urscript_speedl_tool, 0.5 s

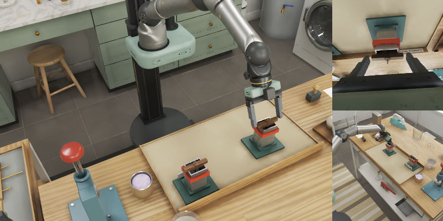R 292 761 753, 16 89 -43, 92 2 39, 92. Base. Camera 898, -4 68 73, 100 6 0

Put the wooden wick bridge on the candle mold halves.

speedl(in_tool([-0.009, -0.014, -0.162, 0.00, 0.00, 0.00]), a=5)
rq_move(42)
set_base([0.000, 0.000, 0.000])
